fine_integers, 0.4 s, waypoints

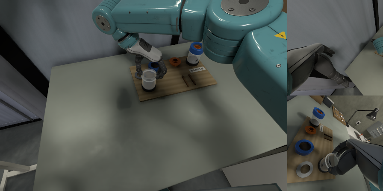R 519 -51 926, 0 -1 -100, -30 -95 1, 47, tips 9 16 124, 23 76 125, 4 79 124. L 525 251 1264, 0 0 -100, -100 0 0, 96, tips 15 12 123, 21 -106 124, 4 -106 125. Camera 168 -5 1281, 57 -4 -82, -7 -100 0
51926,-5091,92607,30921,-4737,35,4668,866,1567,12377,2313,7616,12513,363,7854,12433,52516,25099,126400,-22212,22202,-9,9600,1521,1198,12310,2117,-10567,12424,409,-10620,12529

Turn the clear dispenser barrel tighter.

51750,-5034,92352,30984,-5180,32,3209,1269,2617,12277,2164,6917,12414,366,7352,12385,52663,25170,126309,-22221,22212,-4,9600,1520,1198,12310,2117,-10566,12424,409,-10620,12529
